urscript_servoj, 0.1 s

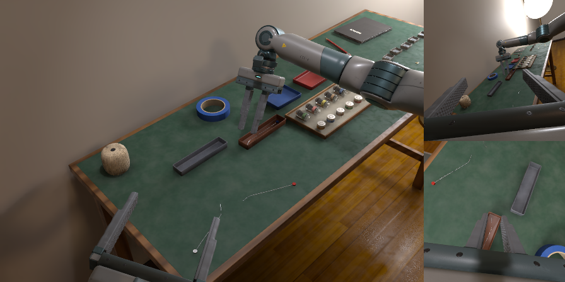R joints 66 28 -38 42 -103 99 -92, 761 -314 61, -5 50 -86, 99 13 1, 30. L joints 20 27 11 124 -86 73 -42, 562 185 293, 43 -90 -7, -89 -41 -21, 128. Torso joints 686. Camera 225 460 801, 51 -58 -64, -78 -63 -5
servoj([1.1498, 0.4944, -0.6713, 0.7335, -1.7967, 1.7276, -1.6109]) # right
rq_move(195) # right
servoj([0.3449, 0.4724, 0.1905, 2.1643, -1.4983, 1.2731, -0.7317]) # left
rq_move(0) # left
set_torso([0.686])

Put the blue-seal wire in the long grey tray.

servoj([1.1684, 0.4749, -0.7019, 0.7012, -1.8251, 1.7266, -1.6387]) # right
